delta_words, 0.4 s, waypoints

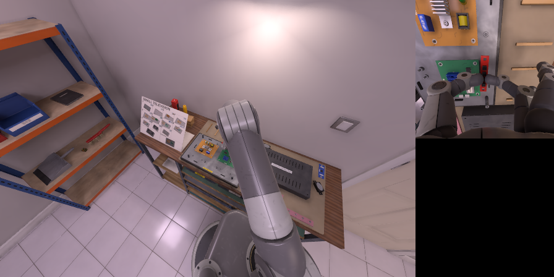R 142 802 574, 2 100 2, 54 -3 84, 2, tips 0 -15 158, 30 112 166, 0 10 160, -30 113 166. Base. Head 28 52. Camera 1742, 0 79 62, 100 0 0

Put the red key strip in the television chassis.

R left 34 down 19 away 28 tipaway 1 ccw 3 close 2t500502499i500500500m500498498r500500499 E499500
